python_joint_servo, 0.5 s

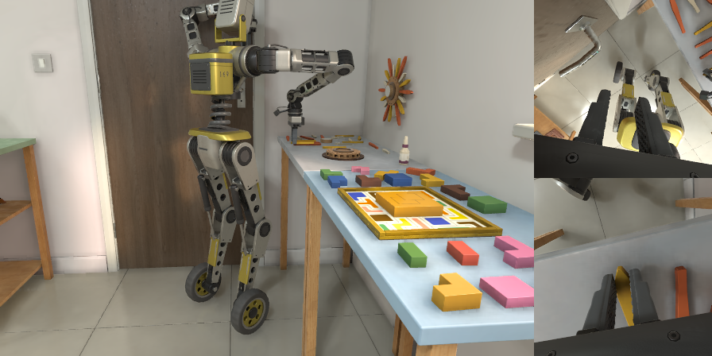R joints 91 41 -126 128 -113 62 -47, 293 -153 860, 0 0 -100, 65 76 0, 16. L joints -13 140 50 102 -36 100 -134, 320 210 1300, 0 0 -100, 0 -100 0, 28. Torso joints 461. Base. Camera -1053 -1295 1145, 69 68 -26, 70 -71 0
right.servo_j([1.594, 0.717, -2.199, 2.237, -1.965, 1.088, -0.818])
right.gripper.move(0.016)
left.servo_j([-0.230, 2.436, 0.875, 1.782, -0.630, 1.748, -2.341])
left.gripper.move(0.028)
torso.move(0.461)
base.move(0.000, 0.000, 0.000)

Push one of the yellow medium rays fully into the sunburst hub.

right.servo_j([1.635, 0.825, -2.180, 2.250, -1.913, 1.110, -0.663])
right.gripper.move(0.000)
left.servo_j([-0.231, 2.430, 0.871, 1.798, -0.635, 1.736, -2.336])
torso.move(0.466)
